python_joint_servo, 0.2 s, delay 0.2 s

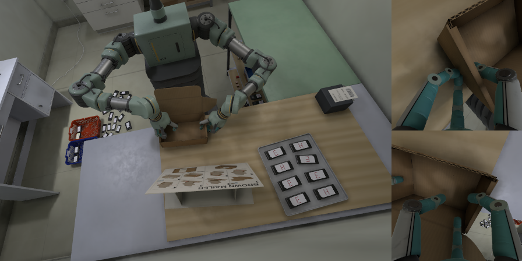R joints 103 28 -101 101 -104 95 -27, 479 -87 957, -5 9 -99, -35 -93 -7, 56, tips 0 -33 146, 29 16 147, -36 23 149. L joints 70 43 -72 101 -109 86 -66, 490 116 880, -4 -52 -85, -6 -85 52, 16, tips 0 39 145, 5 1 145, -4 1 146. Torso joints 326. Base. Camera 926 90 1785, -44 -4 -90, 17 98 -13
right.servo_j([1.797, 0.491, -1.756, 1.764, -1.815, 1.654, -0.475])
right.gripper.move(0.056)
right.move_thumb(0.000, -0.033, 0.146)
right.move_index(0.029, 0.016, 0.147)
right.move_middle(-0.036, 0.023, 0.149)
left.servo_j([1.215, 0.758, -1.254, 1.767, -1.897, 1.500, -1.161])
left.gripper.move(0.016)
left.move_thumb(0.000, 0.039, 0.145)
left.move_index(0.005, 0.001, 0.145)
left.move_middle(-0.004, 0.001, 0.146)
torso.move(0.326)
base.move(0.000, 0.000, 0.000)

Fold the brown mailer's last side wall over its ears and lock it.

right.servo_j([1.610, 0.438, -1.607, 1.700, -1.813, 1.510, 0.107])
right.gripper.move(0.050)
right.move_index(0.029, 0.017, 0.146)
right.move_middle(-0.029, 0.017, 0.147)
left.servo_j([1.202, 0.760, -1.247, 1.765, -1.888, 1.488, -1.163])
left.gripper.move(0.038)
left.move_thumb(0.000, 0.010, 0.135)
left.move_index(-0.031, 0.018, 0.112)
left.move_middle(0.032, 0.018, 0.110)
